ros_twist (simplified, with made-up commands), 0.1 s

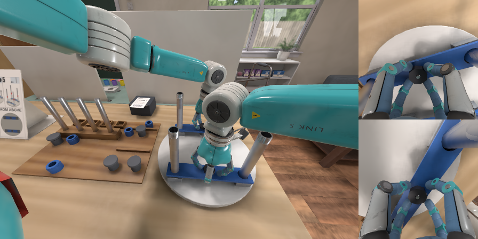R 365 76 851, 0 -1 -100, -98 -18 0, 39, tips 0 -26 122, 26 0 123, 0 26 123, -27 0 123. L 542 170 852, 0 1 -100, 80 -60 0, 32, tips 0 22 124, 23 0 123, 0 -23 124, -22 0 124. Base. Head 32 36. Camera 150 46 1174, 69 43 -59, 53 -85 0

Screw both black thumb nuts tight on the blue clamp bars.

right_twist: {linear: {x: 0.000, y: 0.000, z: 0.000}, angular: {x: 0.00, y: 0.00, z: 0.00}}
right_gripper: {position: 0.040}
right_thumb: {thumb_x: 0.000, thumb_y: 0.000, thumb_z: 0.000}
right_index: {index_x: 0.000, index_y: 0.000, index_z: 0.000}
right_middle: {middle_x: 0.000, middle_y: 0.000, middle_z: 0.000}
right_ring: {ring_x: 0.000, ring_y: 0.000, ring_z: 0.000}
left_twist: {linear: {x: -0.004, y: 0.002, z: 0.000}, angular: {x: 0.01, y: -0.04, z: -0.44}}
left_gripper: {position: 0.013}
left_thumb: {thumb_x: 0.000, thumb_y: -0.097, thumb_z: -0.065}
left_index: {index_x: -0.128, index_y: 0.000, index_z: -0.097}
left_middle: {middle_x: 0.000, middle_y: 0.122, middle_z: -0.090}
left_ring: {ring_x: 0.130, ring_y: 0.000, ring_z: -0.099}
cmd_vel: {linear: {x: 0.000, y: 0.000}, angular: {z: 0.00}}
head: {pan: 0.00, tilt: 0.00}
